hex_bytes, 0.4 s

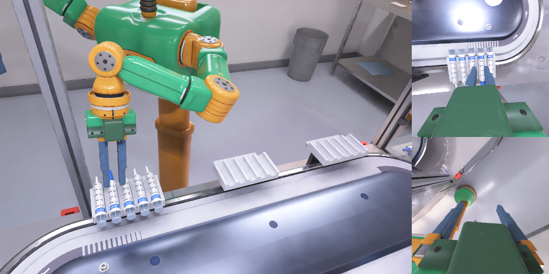R -480 340 617, 0 100 0, -91 0 41, 80. L -143 438 374, 0 96 -30, -92 -11 -37, 17. Camera 744, 5 65 76, 100 -8 0

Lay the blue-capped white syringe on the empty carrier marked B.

8017FF80080080080000084D86585192990D872CA2
